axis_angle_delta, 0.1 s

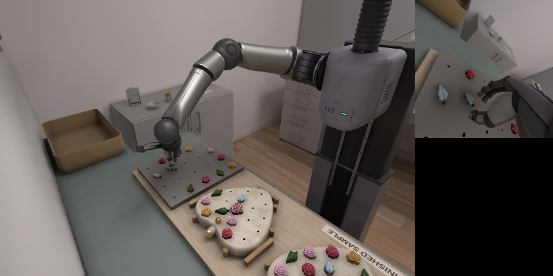R 522 -325 76, 0 1 -100, -55 -84 0, 27, tips 12 19 105, 20 59 106, 5 59 105, -8 34 56. Base. Camera 808 309 569, -49 -71 -51, -81 59 -5

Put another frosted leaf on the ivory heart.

position: -0.1 -1.8 -1.0; rotation: -0.07 0.02 -1.00 6.4; gripper: 2.7; thumb: 0.0 0.0 0.0; index: 0.1 0.0 0.0; middle: 0.0 0.0 0.0; ring: 0.0 0.0 0.0
base: 0.0 0.0 0.0
